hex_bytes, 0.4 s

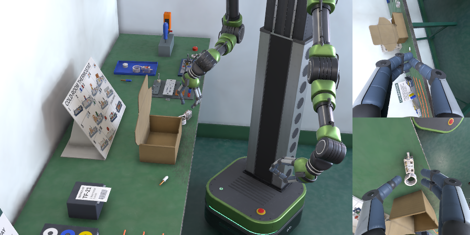R 64 1182 1952, -7 99 -12, 87 0 -49, 40, tips 0 -29 146, 12 28 147, -12 28 146. L 360 1090 1340, -72 43 55, 26 90 -36, 0, tips 0 3 144, 12 -5 146, -12 -5 146. Base. Camera 2068, 0 54 84, 100 0 0

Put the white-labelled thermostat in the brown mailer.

8527D4A3891B805800AED800800800800800800800800800800800800800800800FED800800800800800800800800800800800800
